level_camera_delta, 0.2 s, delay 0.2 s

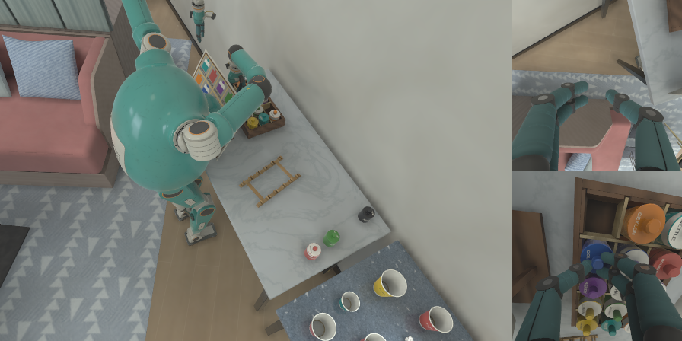R 4 1099 1127, 4 100 1, 78 -4 62, 7, tips 0 -14 145, 12 14 146, -12 6 146. L -197 998 1407, -1 100 0, 1 0 -100, 25, tips 0 22 146, 12 -20 147, -12 -20 147. Base. Camera 1970, 8 85 52, 100 -9 0

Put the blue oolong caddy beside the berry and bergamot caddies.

R500504500500500500509t500495500i500505500m500506500 L500500500500500500501t500501500i500499500m500500500 B500500500
